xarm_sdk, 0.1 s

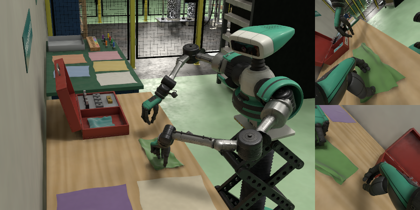R 517 -194 83, 1 0 -100, 99 16 1, 3, tips 14 37 125, 24 56 125, 6 56 126, -10 41 66, -22 39 60. L 530 79 18, 0 -2 -100, 1 100 -2, 51, tips 15 -14 124, 24 -80 126, 6 -80 126, -10 -40 66, -22 -39 59. Base. Camera 978 1469 951, -26 -87 -41, -96 28 2
right.set_servo_cartesian([517.2, -194.2, 83.0, 179.6, 0.2, 99.2])
right.set_gripper_position(30)
right.move_thumb(14.4, 37.5, 124.8)
right.move_index(23.9, 55.9, 125.2)
right.move_middle(6.1, 56.0, 125.6)
right.move_ring(-9.7, 40.7, 66.2)
right.move_little(-21.6, 38.7, 59.6)
left.set_servo_cartesian([529.5, 78.6, 18.0, -179.1, 0.2, 179.2])
left.set_gripper_position(450)
left.move_thumb(15.2, -14.0, 124.0)
left.move_index(23.9, -79.6, 125.7)
left.move_middle(5.9, -80.0, 125.7)
left.move_ring(-9.7, -40.4, 66.1)
left.move_little(-21.7, -39.4, 59.3)
base.move(0.0, 0.0, 0.0)

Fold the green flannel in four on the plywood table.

right.set_servo_cartesian([517.2, -194.1, 82.9, 179.6, 0.2, 99.3])
right.move_thumb(14.6, 37.5, 124.8)
right.move_middle(6.1, 55.9, 125.6)
right.move_ring(-9.7, 40.7, 66.3)
right.move_little(-21.5, 38.7, 59.5)
left.set_servo_cartesian([528.8, 78.7, 15.6, -179.1, 0.2, 179.2])
left.set_gripper_position(451)
left.move_thumb(15.4, -14.2, 124.0)
left.move_index(24.4, -80.2, 125.8)
left.move_middle(5.9, -80.7, 125.7)
left.move_ring(-9.7, -40.4, 66.2)
left.move_little(-21.4, -39.4, 58.9)
